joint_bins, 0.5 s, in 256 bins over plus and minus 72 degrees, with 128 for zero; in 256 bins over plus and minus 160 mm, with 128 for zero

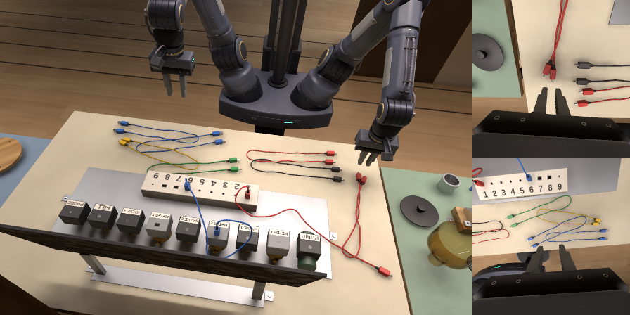R joints 6 7 8 89 -21 86 4, 412 -299 253, 0 0 -100, 0 -100 0, 31. L joints -6 23 -18 104 -17 57 -5, 415 299 64, -10 1 -99, -8 -100 0, 15. Torso joints 474. Base. Camera 1106 -40 797, -65 -7 -75, -14 99 3

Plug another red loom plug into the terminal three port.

128 128 128 128 128 128 128 71 130 133 128 131 128 120 129 34 128 128 128 128
